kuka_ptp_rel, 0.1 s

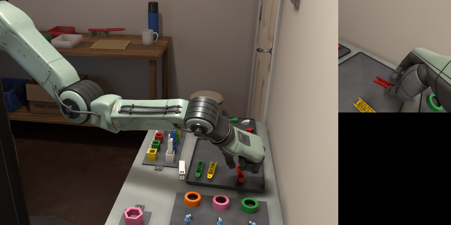R joints -4 44 58 33 -74 -17, 786 200 58, -19 35 -92, 89 46 0, 11, tips 20 35 148, 20 77 151, 8 52 89, -13 48 80. Torso joints 563. Base. Camera 1020 -648 617, -43 80 -42, 88 48 1

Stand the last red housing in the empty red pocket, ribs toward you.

PTP_REL {A1 0.30, A2 0.12, A3 -1.25, A4 1.06, A5 1.11, A6 0.61}
GRIP(11.1)
